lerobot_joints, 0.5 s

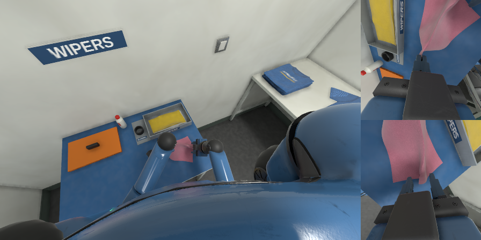R joints 6 -28 123 18 -74 -84, 351 -178 61, 39 25 -89, 91 -28 32, 45. L joints -46 0 118 -15 -106 -42, 381 -15 144, 31 4 -95, -94 -12 -31, 2. Torso joints 742. Base. Head -16 58. Camera 97 -19 853, 51 -14 -85, -27 -96 0
{"right_j1.pos": 5.9, "right_j2.pos": -27.5, "right_j3.pos": 122.7, "right_j4.pos": 17.7, "right_j5.pos": -73.6, "right_j6.pos": -83.9, "right_grip.pos": 48, "left_j1.pos": -46.0, "left_j2.pos": -0.4, "left_j3.pos": 117.7, "left_j4.pos": -15.2, "left_j5.pos": -105.8, "left_j6.pos": -42.2, "left_grip.pos": 2, "t1.pos": 741.9, "forward.pos": 0.0, "left.pos": 0.0, "turn_left.pos": 0.0, "pan.pos": -15.8, "tilt.pos": 58.1}

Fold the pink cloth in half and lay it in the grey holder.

{"right_j1.pos": 4.0, "right_j2.pos": -25.8, "right_j3.pos": 117.8, "right_j4.pos": 17.3, "right_j5.pos": -70.0, "right_j6.pos": -83.0, "right_grip.pos": 48, "left_j1.pos": -46.0, "left_j2.pos": -0.4, "left_j3.pos": 117.7, "left_j4.pos": -15.2, "left_j5.pos": -105.7, "left_j6.pos": -42.2, "left_grip.pos": 0, "t1.pos": 741.9, "forward.pos": 0.0, "left.pos": 0.0, "turn_left.pos": 0.0, "pan.pos": -15.7, "tilt.pos": 58.0}
